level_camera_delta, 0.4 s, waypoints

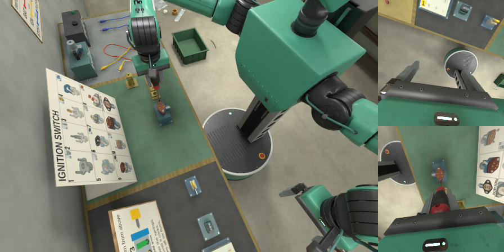R -109 555 453, 0 100 0, -93 0 -37, 32. L 296 510 2, 0 100 0, -49 0 87, 110. Base. Camera 765, 3 90 44, 100 -3 0

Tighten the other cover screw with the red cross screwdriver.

R500501500500613500475 L500500500500500500500 B500500500
